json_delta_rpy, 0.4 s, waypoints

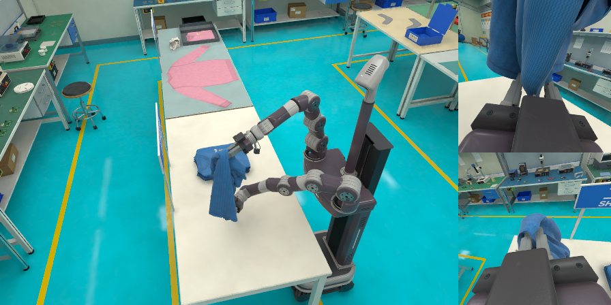R 613 7 547, 89 23 -38, 25 -97 0, 11. L 651 36 156, 71 69 13, 69 -72 2, 45. Base. Camera 780 1105 1536, -12 -74 -66, -98 20 -4

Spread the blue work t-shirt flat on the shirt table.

{"right": {"position": {"x": -0.3, "y": 0.0, "z": 0.2}, "rotation": {"roll": 0.0, "pitch": -0.1, "yaw": 0.1}, "grip": 0.06}, "left": {"position": {"x": 0.1, "y": 0.2, "z": 0.3}, "grip": 0.25}, "base": {"forward": -0.1, "left": -0.2, "turn_left": 0.0}}
